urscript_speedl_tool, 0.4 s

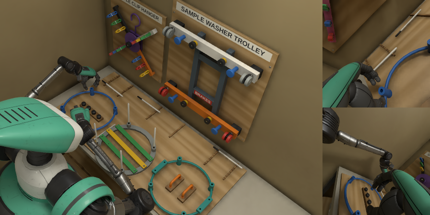R -301 1202 980, -11 88 47, -32 -48 82, 40, tips 15 20 125, 24 75 125, 7 75 125, -10 40 66, -21 39 60. L -295 1309 1302, 0 100 0, -81 0 -59, 36, tips 15 -21 125, 23 -72 125, 7 -72 125, -10 -40 66, -22 -39 60. Base. Camera 2204, 4 75 67, 100 -6 0

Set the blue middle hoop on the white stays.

speedl(in_tool([0.004, 0.043, 0.052, 0.06, 0.21, -0.93]), a=5) # right
rq_move(170) # right
set_thumb([0.000, 0.008, 0.000]) # right
set_index([0.000, -0.003, 0.000]) # right
set_middle([0.000, -0.007, 0.000]) # right
set_ring([-0.001, 0.003, -0.002]) # right
set_little([0.000, -0.001, -0.004]) # right
speedl(in_tool([0.001, -0.001, 0.001, 0.00, 0.00, 0.00]), a=5) # left
rq_move(161) # left
set_thumb([0.000, 0.000, 0.000]) # left
set_index([0.000, 0.000, 0.000]) # left
set_middle([0.000, 0.000, 0.000]) # left
set_ring([0.000, 0.000, 0.000]) # left
set_little([0.000, 0.000, 0.000]) # left
set_base([0.000, 0.000, 0.000])
